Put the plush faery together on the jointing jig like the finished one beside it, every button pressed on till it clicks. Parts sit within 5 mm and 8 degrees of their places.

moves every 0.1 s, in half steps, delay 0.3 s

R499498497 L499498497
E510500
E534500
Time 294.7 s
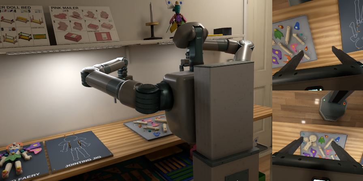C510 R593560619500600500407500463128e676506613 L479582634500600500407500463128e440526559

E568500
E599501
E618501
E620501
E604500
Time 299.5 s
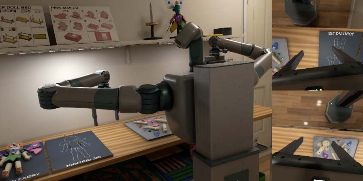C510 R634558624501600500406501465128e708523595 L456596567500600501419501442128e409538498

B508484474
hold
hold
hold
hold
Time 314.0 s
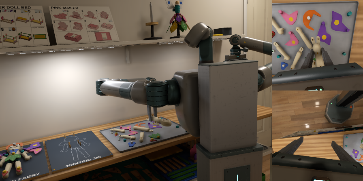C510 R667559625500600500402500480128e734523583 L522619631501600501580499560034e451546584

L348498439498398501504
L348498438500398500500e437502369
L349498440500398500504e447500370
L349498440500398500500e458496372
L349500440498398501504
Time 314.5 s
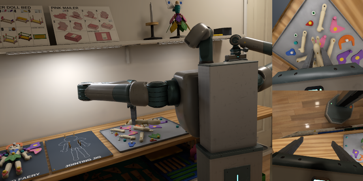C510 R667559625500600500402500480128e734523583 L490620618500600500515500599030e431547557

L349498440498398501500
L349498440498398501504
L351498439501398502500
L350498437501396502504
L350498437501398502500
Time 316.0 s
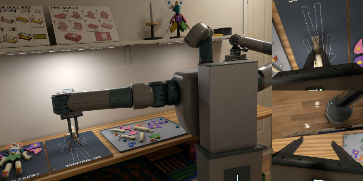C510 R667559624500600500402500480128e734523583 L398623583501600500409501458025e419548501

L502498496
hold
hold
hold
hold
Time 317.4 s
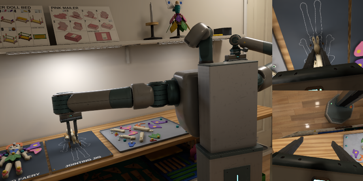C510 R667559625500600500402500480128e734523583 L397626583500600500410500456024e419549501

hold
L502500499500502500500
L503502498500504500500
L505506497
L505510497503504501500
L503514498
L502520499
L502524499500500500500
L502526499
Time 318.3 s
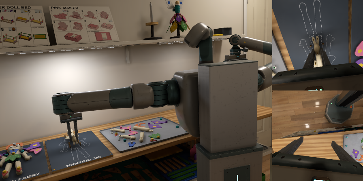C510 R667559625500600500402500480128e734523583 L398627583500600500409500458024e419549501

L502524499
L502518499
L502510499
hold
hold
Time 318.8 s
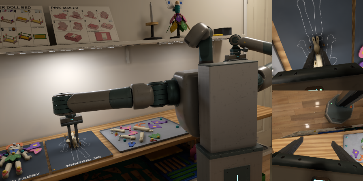C510 R667559625500600500402500480128e734523583 L398633583500600500409500459024e419550502

hold
L501498497500500500540
hold
hold
hold
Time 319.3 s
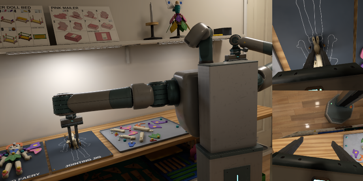C510 R667559625500600500402500480128e734523583 L398634583500600500409500459024e419550502

hold
hold
L502484499
L503466501
L513438501
L531422504500502500500
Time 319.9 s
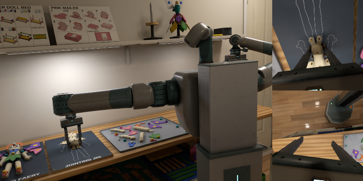C510 R667559625500600500402500480128e734523583 L398634583500600500409500459064e419550502

L571430511500508500500
L610454519500516500472
Re498498501 L641476526500520500500e499492517
L653490527500520500500
L656496528499520498500
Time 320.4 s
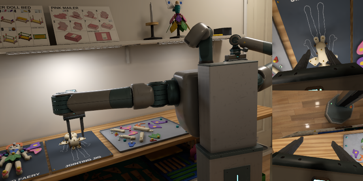C510 R667559624500600500402500480128e734523583 L405622584500600500408500461064e419549500

L658498527499522498500
L659500526499522498500
L660500527499522498500e501498578
L659498528501520497500e504496590
L659498528501520497500e508496604
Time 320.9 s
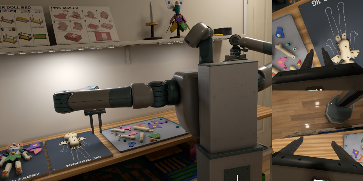C510 R667559625500600500402500480128e734523583 L437620590499600500403499475036e419548506

L658498527501520497500e516498613
L658500527499522498500e524498625
L658498527499522498500e532498634
L655500526499522498500e542500639
L644510524501518497500e549504635
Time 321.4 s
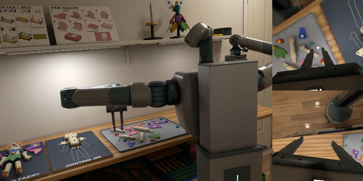C510 R667559625500600500402500480128e734523583 L470620596499600500400499490036e420547525

L626522521501516497500
L587538513
L545546504
L516536499502502499500
hold
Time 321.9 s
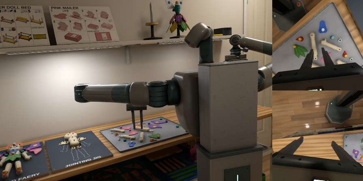C510 R667559625500600500402500480128e734523583 L501623602500600500400500505036e429548554

hold
hold
hold
hold
hold
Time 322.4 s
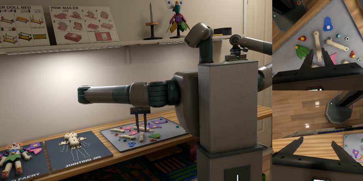C510 R667559625500600500402500480128e734523583 L505629602500600500400500506036e432551559

hold
hold
L496500498
hold
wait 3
L498514497
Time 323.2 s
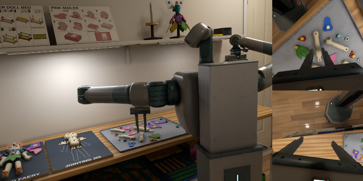C510 R667559625500600500402500480128e734523583 L504629602500600500400500506036e432551559

L495532496500502500500
L494544494
L495546496
L498532497
L501516497500500500500
hold
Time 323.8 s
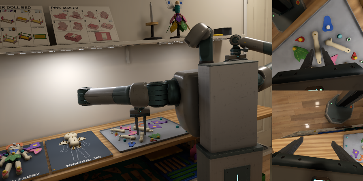C510 R667559625500600500402500480128e734523583 L503635602500600500400500507036e432555558

L500500500500500500484
hold
hold
hold
hold
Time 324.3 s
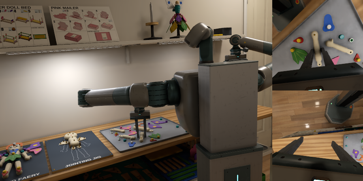C510 R667559625500600500402500480128e734523583 L504637602500600500400500507025e432556558

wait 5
L499480498
L499458498
L495424496
L486406490e489448483
L452416469500494500500
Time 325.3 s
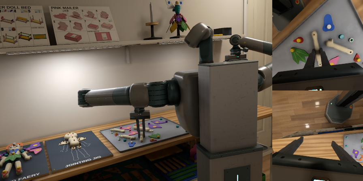C510 R667559625500600500402500480128e734523583 L504637602500600500400500507021e432556558

L414442451500486500500
L384472435500482500500
L371488429500480500500
L368496428498478501500
L368498428498478501500
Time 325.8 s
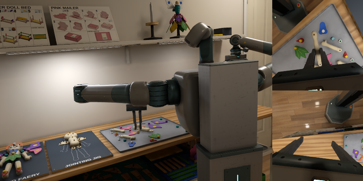C510 R667559625500600500402500480128e734523583 L494620597500600500400500502021e425547542

L368500428498478501500
L368500428500480500500
L368498428500480500500
L368498428499478503500
L368498428499478503500
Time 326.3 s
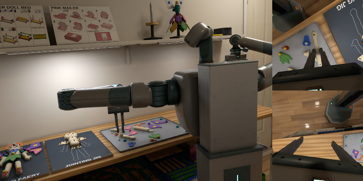C510 R667559625500600500402500480128e734523583 L469620584500600500401500488021e419548515

L371498429499480503500e518502395
Re498504504 L376498433501480502500e520508409
L386500438500482500500
L415510453498486501500
L443520468
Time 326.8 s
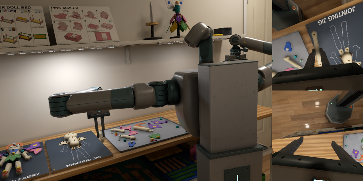C510 R667559625500600500402500480128e734523583 L440620569501600500404501473021e421547486

L472518482499496503500
hold
hold
hold
hold
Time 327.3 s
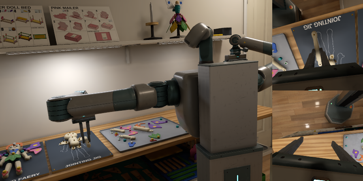C510 R667559625500600500402500480128e734523583 L422622560501600500407500464021e424548475

hold
hold
hold
L503498501
hold
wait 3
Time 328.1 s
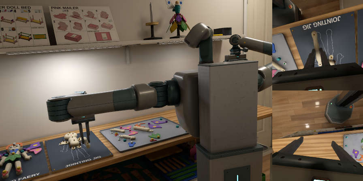C510 R667559625500600500402500480128e734523583 L422623560500600500407500464021e424548475

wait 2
L482498490
L462498482500502500500
L449498476
L446498475
L445500474500502500500
L446502475
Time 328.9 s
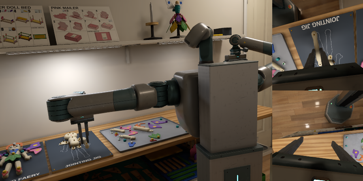C510 R667559625500600500402500480128e734523583 L420623559500600500407500464021e424548474

Re499500503 L456504481e503506491
L470508486
L485520491501502502500
L494530494
L499534498
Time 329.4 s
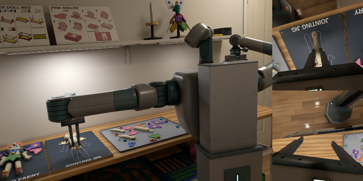C510 R667559625500600500402500480128e734523583 L408623554501600500406501465021e425548471

L502532499
L502524499
L502518499
L502514499
L502514499
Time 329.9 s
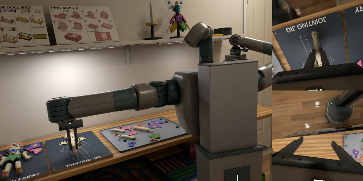C510 R667559625500600500402500480128e734523583 L406629553500600500406500466021e425549471

L502514499
L502512499
L501508497
hold
hold
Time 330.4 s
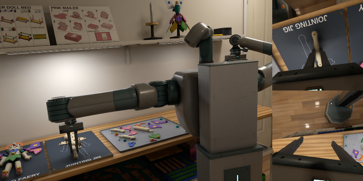C510 R667559625500600500402500480128e734523583 L406633553500600500406500466021e425548472

hold
L502498499500500500512
hold
hold
hold
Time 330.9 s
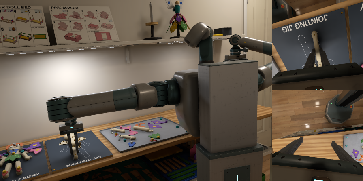C510 R667559625500600500402500480128e734523583 L406635553500600500406500466021e425548472

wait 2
L502484499
L502468499
L508440505
L520424513500504500500
L551430538500530500500
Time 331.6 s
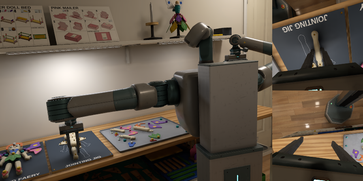C510 R667559625500600500402500480128e734523583 L406634553500600500406500466033e425548472

L583452563500556500503
L606474584500576500500
L616488592500584500500
L619496592500588500500
L622498593500588500500
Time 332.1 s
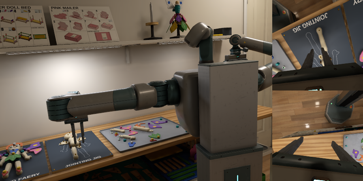C510 R667559624500600500402500480128e734523583 L415621561500600500401500485033e424548475

L622498593500588500500
L622498593500586500500
Re500500500 L619498592499586498500e495496636
L621498591499586498500
L619496592502586499500
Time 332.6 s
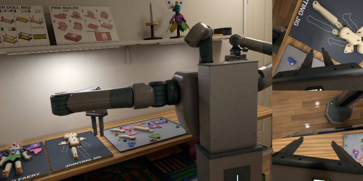C510 R667559625500600500402500480128e734523583 L441621581499600500412499548036e419548496

L621498591502588499500
L619498592502588499500
L620498594502586499500e538496651
L620498594502586499500e551496648
L620498594502586499500e557496644
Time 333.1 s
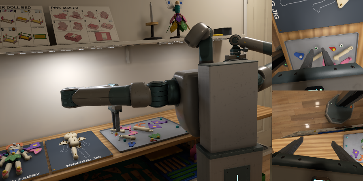C510 R667559625500600500402500480128e734523583 L466621601500600500460500591036e420547526

L621498591500586500500e567500640
L618500590500584500500e575498635
L609510584502578499500
L594522572502566499500
L561538546502542499500
